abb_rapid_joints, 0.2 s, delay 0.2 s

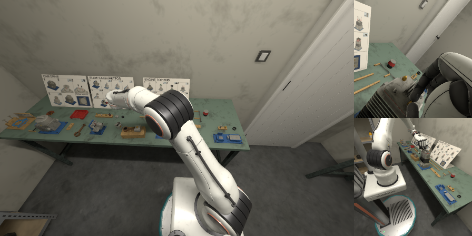R joints -51 38 82 -83 114 93, 552 304 1038, 11 -27 -96, 35 -89 29, 0, tips 23 53 154, 26 78 156, 9 62 93, -14 58 83, -30 58 75. Torso joints 571. Base. Head 3 49. Camera 18 163 1634, 65 3 -76, 5 -100 0
MoveAbsJ [-50.6,37.7,81.7,-82.6,113.6,92.9], vmax, fine, tool0;
g_MoveTo 0.0;
Set_thumb [23.5,52.8,154.4];
Set_index [26.3,77.7,156.5];
Set_middle [9.1,62.1,93.0];
Set_ring [-14.0,57.6,83.1];
Set_little [-30.5,58.3,74.9];
Set_torso [571.0];
Set_base [0.0,0.0,0.0];
Set_head [3.0,49.4];

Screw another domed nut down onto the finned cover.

MoveAbsJ [-41.2,48.7,58.1,-75.3,142.0,95.3], vmax, fine, tool0;
Set_thumb [25.9,63.3,149.3];
Set_index [27.9,70.7,151.8];
Set_middle [9.2,63.1,88.8];
Set_ring [-14.8,60.0,79.9];
Set_little [-30.3,59.0,72.8];
Set_base [-0.1,-0.1,0.0];
